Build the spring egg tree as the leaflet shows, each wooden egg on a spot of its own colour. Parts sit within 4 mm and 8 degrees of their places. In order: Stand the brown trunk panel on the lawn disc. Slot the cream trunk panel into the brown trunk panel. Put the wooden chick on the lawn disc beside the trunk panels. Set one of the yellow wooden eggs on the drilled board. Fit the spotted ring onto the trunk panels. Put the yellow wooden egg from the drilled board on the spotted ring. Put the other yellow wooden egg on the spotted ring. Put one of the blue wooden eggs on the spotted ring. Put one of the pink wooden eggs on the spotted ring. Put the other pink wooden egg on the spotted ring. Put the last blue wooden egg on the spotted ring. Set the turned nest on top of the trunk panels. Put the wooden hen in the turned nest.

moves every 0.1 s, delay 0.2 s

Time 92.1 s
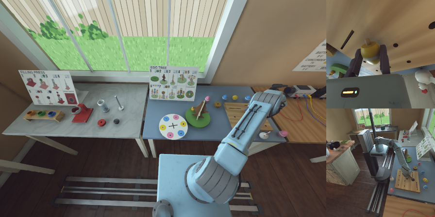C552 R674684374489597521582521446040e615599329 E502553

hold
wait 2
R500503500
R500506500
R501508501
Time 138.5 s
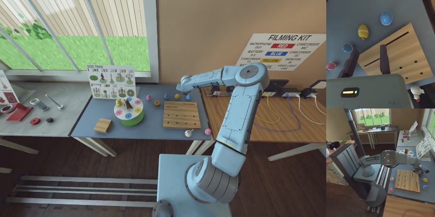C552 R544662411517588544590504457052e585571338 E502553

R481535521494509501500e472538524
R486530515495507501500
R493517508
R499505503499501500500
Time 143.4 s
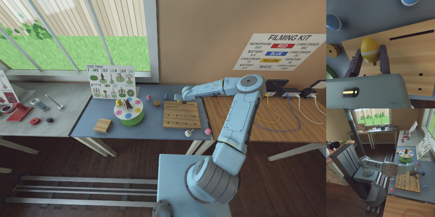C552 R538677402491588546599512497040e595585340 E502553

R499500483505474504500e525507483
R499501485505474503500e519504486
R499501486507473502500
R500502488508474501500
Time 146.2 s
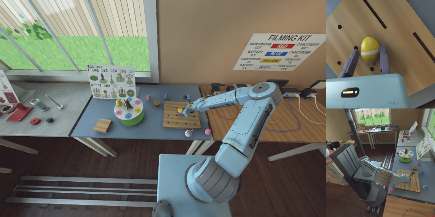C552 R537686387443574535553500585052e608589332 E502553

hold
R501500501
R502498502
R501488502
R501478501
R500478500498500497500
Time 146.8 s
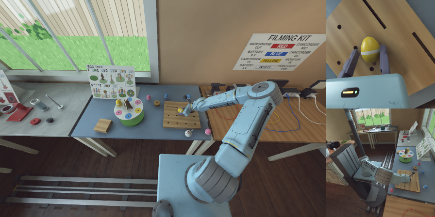C552 R538685387443574535553500585052e607587332 E502553

R500482500496500494500
R499490500494499490500e441459509
R500496500492500487500e433466510
R500498501491500485500e429472509
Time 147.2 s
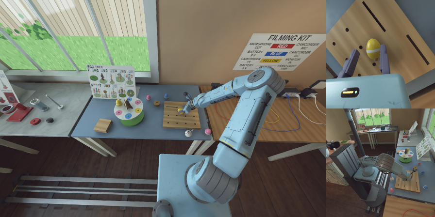C552 R538677387446578533553500585052e593570334 E502553

R500498501491500485500
R500498500491500485500e433487505
R499498501491500484500e437493503
R500499501490500482500e438499503
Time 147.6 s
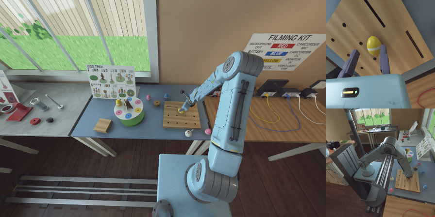C552 R538675387463590522552500585052e563557338 E502553

R500499501489500481500e439504502
R499499501488500480500e443510502
R499499502487500478500
R499500502487500478500
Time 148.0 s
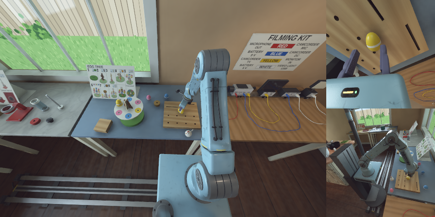C552 R537674388487599508552500585052e537556338 E502553

R499502502489500481500
R500503501492500487500
R500503500496500493500
hold
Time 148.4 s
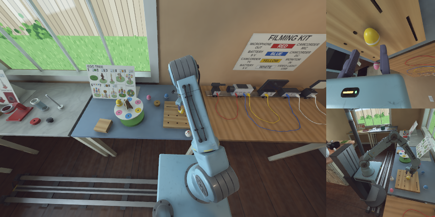C552 R537673388517598490552500585052e514564339 E502553

hold
hold
hold
R500500500
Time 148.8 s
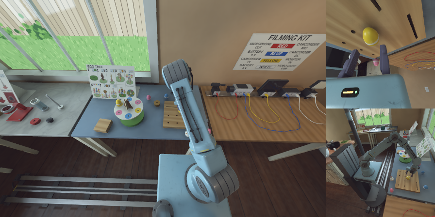C552 R537674388522596486552500585052e510567339 E502553

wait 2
R501506500496500494500
R501511500493500488500e481525506
R499514500491501485500
R501513499491501484500
R501514499491501485500
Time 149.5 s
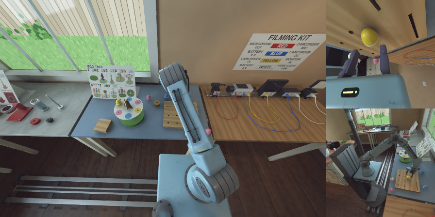C552 R537676388531593481552500585052e506572341 E502553

R502513498492501487500
R505513495495500492500
R506513494498500497500
R505508496500500499500
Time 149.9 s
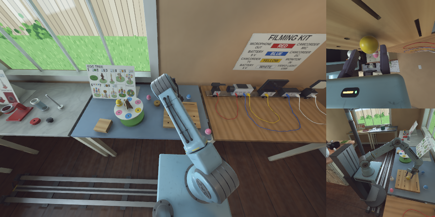C552 R538682388549581468554500584052e497588344 E502553

hold
hold
R500500500500500500482
hold
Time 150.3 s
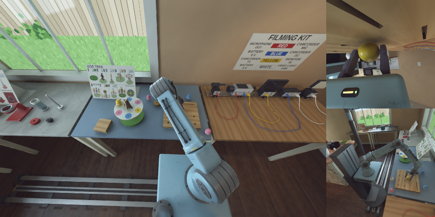C552 R539686386552579467554500584052e496591344 E502553

hold
hold
hold
hold
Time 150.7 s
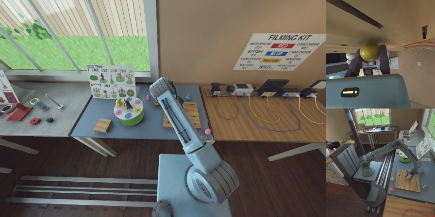C552 R539686386552579467554500584040e496591344 E502553

R496488499501500502490
R489476498503500505500
R478474497507500510500
R468479496509500514500
R463481495509500516500
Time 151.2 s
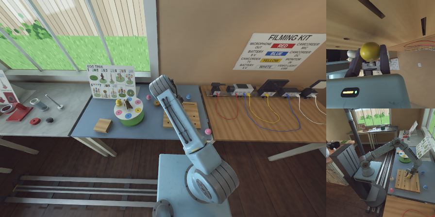C552 R537681386549581469554500584039e496585342 E502553

R462482494510500517500
R461484495510500517500
R461485495510500516500
R461485495510500516500
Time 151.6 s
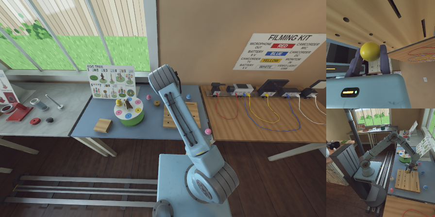C552 R522672384529594482554500584039e498568334 E502553

R460485494510500516500
R460486494510500517500
R460486495510500517500
R461486495510500516500e520481492
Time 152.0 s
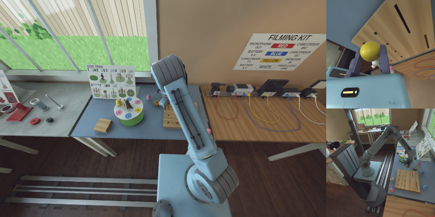C552 R504665381505600498554499584039e502555326 E502553

R459487494510500516500
R458487495510499517500
R459488495510499517500
R466490496508500514500
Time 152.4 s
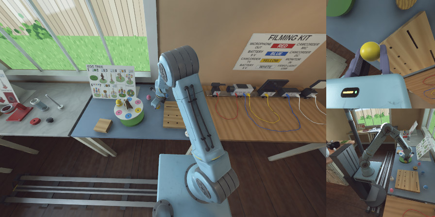C552 R486659379481597513554499584039e509547322 E502553

R471492496507500512500
R473493496506499511500
R475495496506499510500
R476496496506500510500
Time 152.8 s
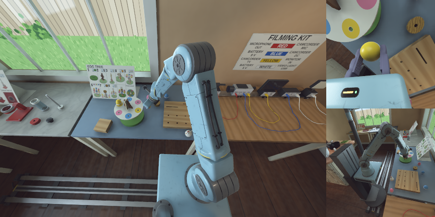C552 R470654377461589525554500584039e520545324 E502553

R475496497506500510500
R476498498506500510500e527526527
R479506497505500509500
R484510497504500507500
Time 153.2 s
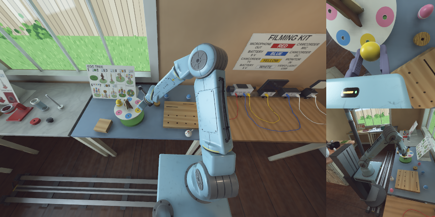C552 R459652375449579533554500584039e534552334 E502553

hold
hold
hold
hold
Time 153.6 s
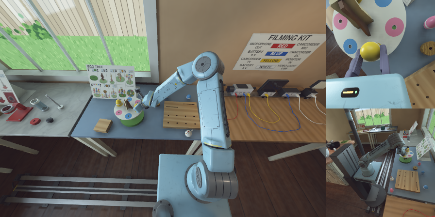C552 R453655374442572538554500584039e540562343 E502553

hold
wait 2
R499501500
R498503499
R499504499
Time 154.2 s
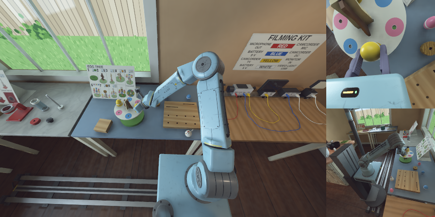C552 R453655374442572537554500584039e540562343 E502553

R500503500
R500503500
R500504500
R500504500
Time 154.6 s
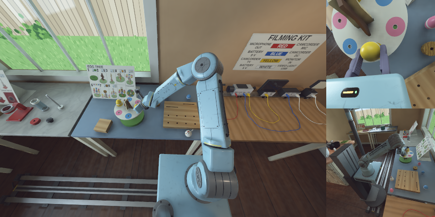C552 R453656374442572537554500584039e540563344 E502553

R500504500
hold
hold
hold
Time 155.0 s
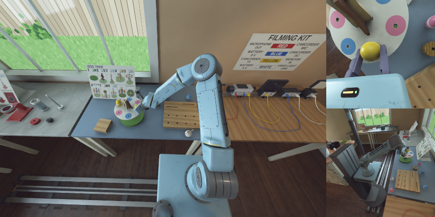C552 R453658374442572537554500584039e540565345 E502553

hold
hold
R500504500
R500507499
R500505499
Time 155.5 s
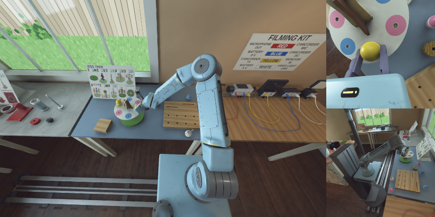C552 R452658374442572537554500584039e540565345 E502553

hold
hold
hold
R500501500500499500513
hold
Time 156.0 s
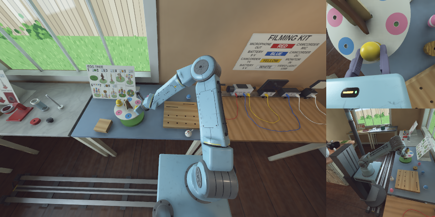C552 R452660374442572537554500584039e541567346 E502553

R500500500500500500500
hold
R500500500
hold
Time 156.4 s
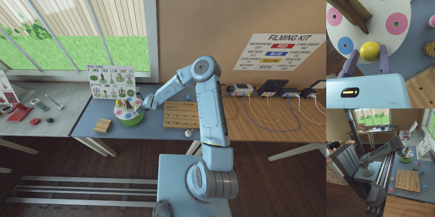C552 R453660374441572537553500585052e541568347 E502553

hold
hold
R501500502
R502498503
R501488502
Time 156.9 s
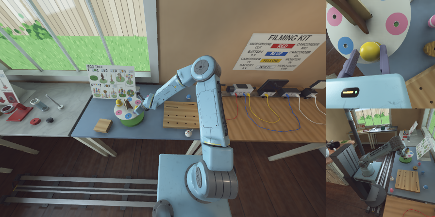C552 R453660374441572537554500584052e541568347 E502553

R501477501
R503473503500502500500
R508473508499504500500
R519479519497508499500
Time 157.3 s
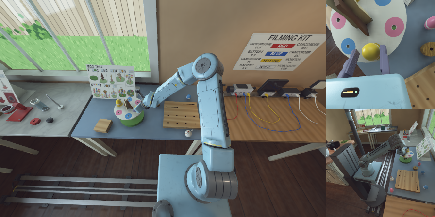C552 R453655375441572537553500584052e541563343 E502553

R530486529497511499500
R536494535497513499500
R538502536497514499500
R537506536497514498500
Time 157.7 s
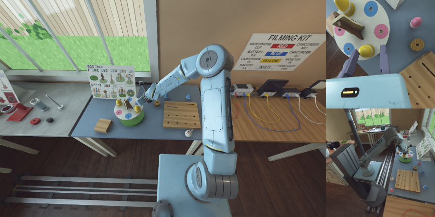C552 R461646383446574541563502578052e541552336 E502553

R537510536497514498500
R535513534498514498500
R537516534498514498500
R536518533498514497500
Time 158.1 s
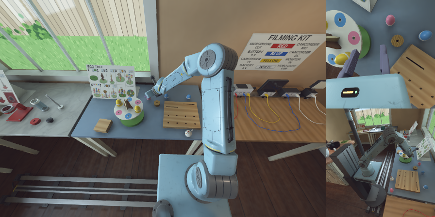C552 R478648398457577548578504563052e541551334 E502553

R535520533499515497500
R534522532499515497500
R534526531498515497500
R530528528498514498500
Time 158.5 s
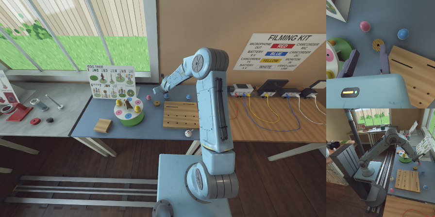C552 R494655413471579554590503544052e537556338 E502553

R528531526498514498500
R523532521498512498500
R513527513499509498500
R508516506
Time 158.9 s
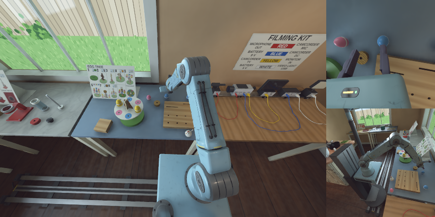C552 R508668426486582555597501523052e525566344 E502553

hold
hold
hold
hold
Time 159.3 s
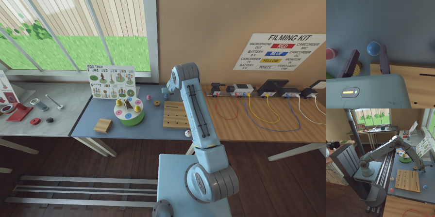C552 R512676430492583555599500515052e521573347 E502553

hold
hold
R499513500500501500500
R498524500
R499526500
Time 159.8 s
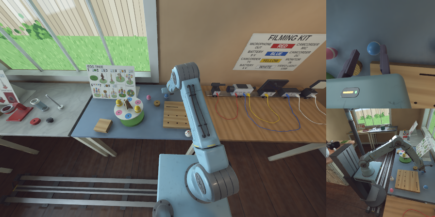C552 R512676430492583556599500515052e521573347 E502553

R498519500
R498516499
R498514499
R499508500
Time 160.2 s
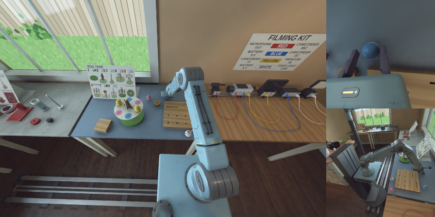C552 R511686430492583556599500514052e528580352 E502553

hold
hold
R500500500500500500482
hold
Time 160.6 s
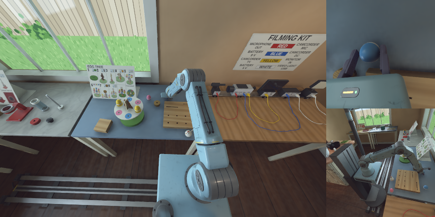C552 R511689429492583556599500514052e531583353 E502553

hold
hold
hold
hold
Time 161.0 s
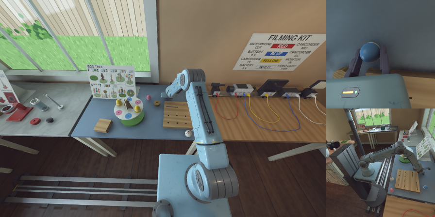C552 R511689429492583556599500514040e531583353 E502553

R497486499500497499500
R492473498500494499490
R482467494500487498500
R473469491501480496500
R466471489501477497500
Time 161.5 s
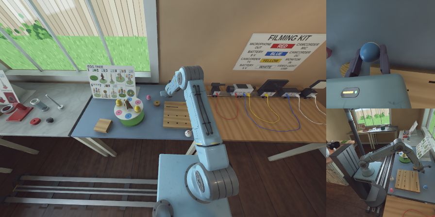C552 R508682429489583555598499521040e527578351 E502553

R462474488500476498500
R461478488500477500500
R460479488499476501500e497491493
R461482487498476502500e497495496
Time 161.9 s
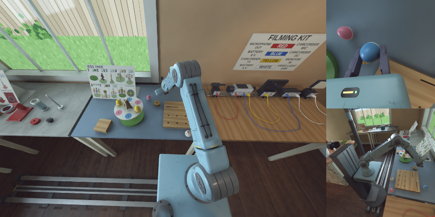C552 R492669424474583550584494554040e521569344 E502553

R459484487497477503500
R461486487497477503500
R462487486496476503500
R460487485496476502500
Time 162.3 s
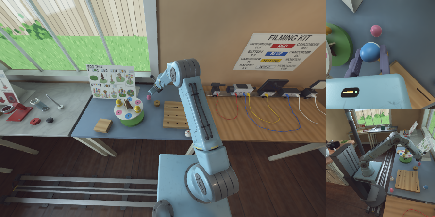C552 R475661418456583535560498580040e518566342 E502553

R460488486496477501500
R459489485497477501500
R460491485498477501500
R458490485499476501500
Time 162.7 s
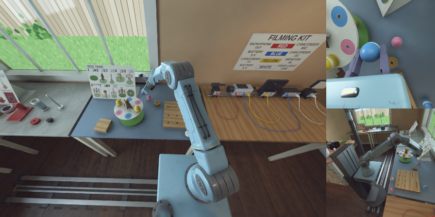C552 R457656412446583511527504596040e513569342 E502553

R457492485500476500500
R457494485502477500500
R458497485504478501500
R469505489503483501500
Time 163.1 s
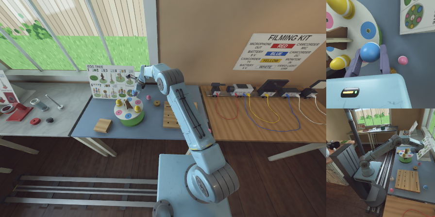C552 R438652405445583491490505599040e505578343 E502553

R480511493502489501500
R490509497
R497503499
hold
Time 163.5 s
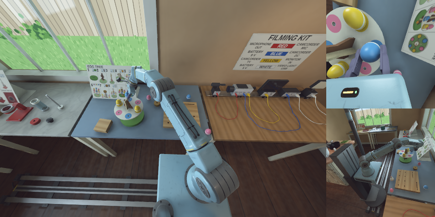C552 R426654400447583482468500595040e496590343 E502553

hold
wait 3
R501503500
R502506500
R501506500
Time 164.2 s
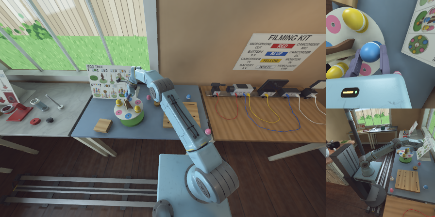C552 R426654400447583482468500595040e496590344 E502553

R500504500
R500504500
R500505500
R500505500
